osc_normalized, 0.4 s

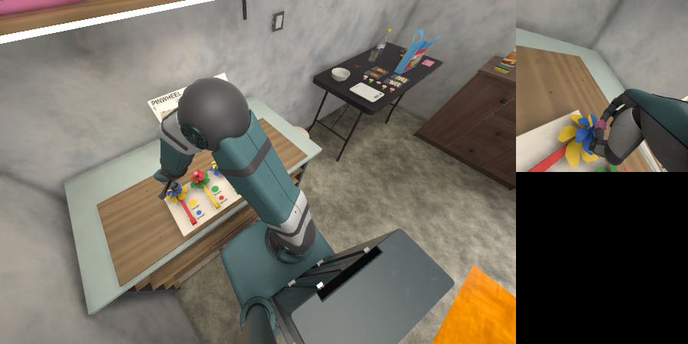R 485 285 106, 0 0 -100, 85 53 0, 5, tips 18 32 106, 19 61 108, 7 44 67. Base. Camera 1 138 752, 48 -27 -84, -49 -87 0

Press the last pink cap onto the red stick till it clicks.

[0.001, 0.000, -0.025, 0.000, 0.000, 0.000, 1.00, 0.000, 0.036, -0.014, 0.006, -0.034, -0.018, 0.000, 0.006, -0.009, 0.000, 0.000, 0.000]
